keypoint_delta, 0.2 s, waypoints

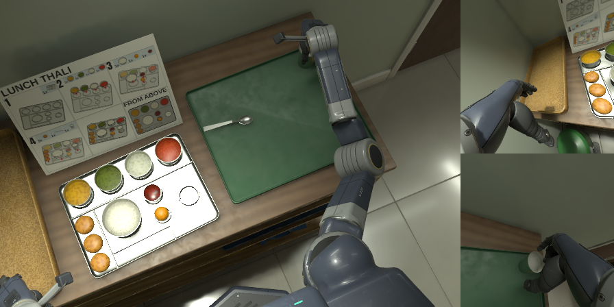R 212 1239 774, 0 100 -1, 6 1 100, 48, tips 15 4 124, 15 89 126, 6 44 74, -10 40 66, -21 39 60. L -445 1169 83, 0 100 0, 80 0 -59, 96, tips 15 12 123, 21 -106 124, 4 -106 125, -13 -107 122, -28 -104 102. Base. Camera 1369, 0 94 34, 100 0 0

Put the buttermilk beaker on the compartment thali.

R519506520497501506503500497t500500500i500500500m500500499r500500500l500500500 L500500500 B500500500
